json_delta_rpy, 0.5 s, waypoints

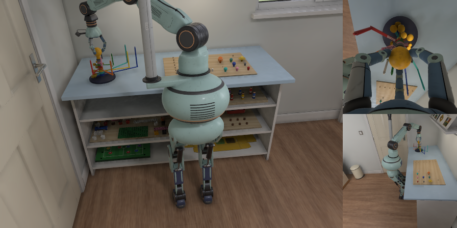R 409 511 969, 0 0 -100, 94 -35 0, 45, tips 0 -30 146, 26 15 146, -28 15 146. Base. Camera -1275 254 1536, 84 -9 -54, -14 -99 -5

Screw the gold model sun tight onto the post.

{"arm": {"position": {"x": 1.4, "y": 0.4, "z": 0.9}, "rotation": {"roll": 0.5, "pitch": -0.2, "yaw": -62.8}, "grip": 0.21, "thumb": {"thumb_x": 0.0, "thumb_y": 21.6, "thumb_z": -8.8}, "index": {"index_x": -26.4, "index_y": -14.3, "index_z": -13.7}, "middle": {"middle_x": 28.0, "middle_y": -12.8, "middle_z": -13.9}}, "base": {"forward": 0.1, "left": 0.0, "turn_left": 0.0}}
